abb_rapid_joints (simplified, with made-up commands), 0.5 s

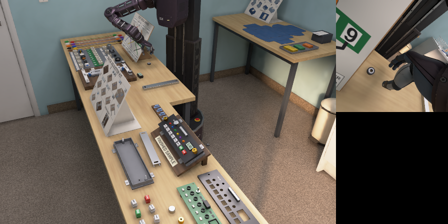R joints 56 57 -97 136 87 -66 -73, 190 -112 863, 0 0 -100, -83 55 0, 41, tips 13 13 105, 20 66 106, 5 66 105, -8 34 55, -18 33 50. Torso joints 705. Base. Camera 1732 1240 1707, -66 -50 -55, -60 80 0
MoveAbsJ [56.2,56.5,-97.3,135.8,86.5,-65.6,-73.4], v10, fine, tool0;
g_MoveTo 40.6;
Set_thumb [12.9,12.8,104.8];
Set_index [20.1,65.8,105.6];
Set_middle [5.4,66.3,105.4];
Set_ring [-8.1,34.2,55.4];
Set_little [-18.1,32.8,50.2];
Set_torso [704.6];
Set_base [0.0,0.0,0.0];

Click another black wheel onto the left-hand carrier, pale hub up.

MoveAbsJ [53.0,53.9,-99.5,132.1,83.4,-65.1,-77.1], v60, fine, tool0;
g_MoveTo 41.1;
Set_thumb [12.9,12.2,104.7];
Set_index [20.2,65.9,105.6];
Set_middle [5.4,66.0,105.3];
Set_ring [-8.1,34.2,56.1];
Set_little [-17.6,32.7,50.0];
Set_base [-0.2,0.1,0.0];
